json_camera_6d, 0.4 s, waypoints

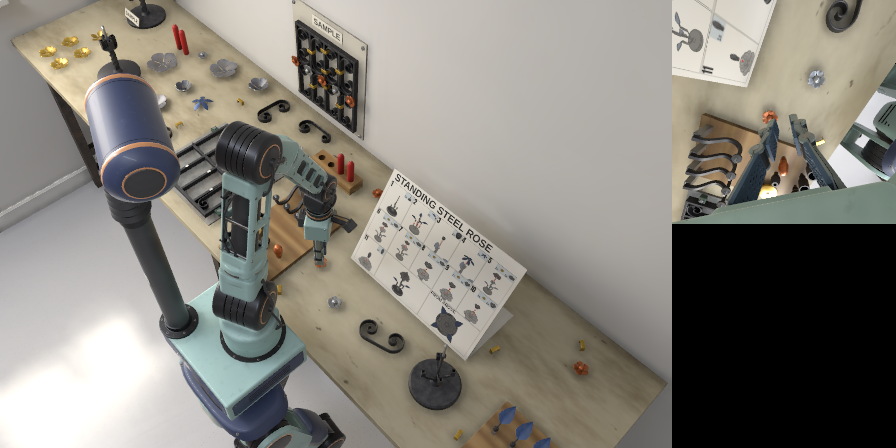R -40 78 1651, 0 60 80, -15 79 -59, 22. Base. Camera 1468, 0 -60 -80
{"arm": {"position": [-0.040, 0.078, 1.651], "rotation": [0.989, 0.117, -0.087, -0.146, 0.792, -0.593], "gripper": 0.022}, "base": [0.000, 0.000, 0.000]}

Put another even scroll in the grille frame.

{"arm": {"position": [0.053, 0.178, 1.592], "rotation": [0.911, 0.326, -0.253, -0.412, 0.721, -0.556], "gripper": 0.022}, "base": [0.000, 0.000, 0.000]}
